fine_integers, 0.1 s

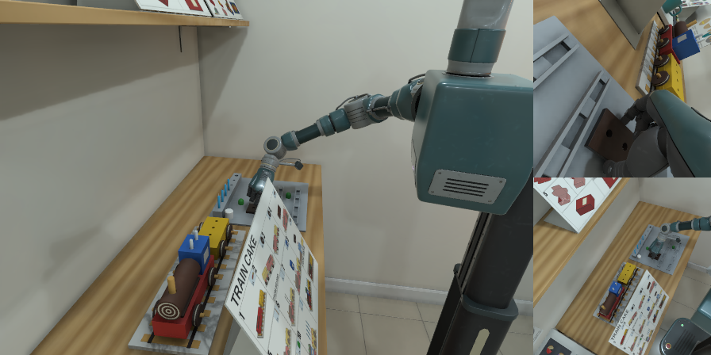R 538 -264 23, 25 4 -97, -15 99 0, 36, tips 14 11 124, 15 80 125, 6 44 70, -10 40 62, -21 39 56. Base. Camera 191 674 615, 29 -86 -43, -94 -33 3
53755,-26382,2276,-2195,28730,352,3566,1432,1105,12446,1477,7980,12543,588,4362,7000,-967,4019,6189,-2073,3919,5625,0,0,0

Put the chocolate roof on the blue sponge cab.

53674,-26413,2076,-2201,28749,328,2116,1535,1763,12430,1565,7249,12454,688,4363,6647,-965,4019,5844,-2071,3943,5386,-5,1,3
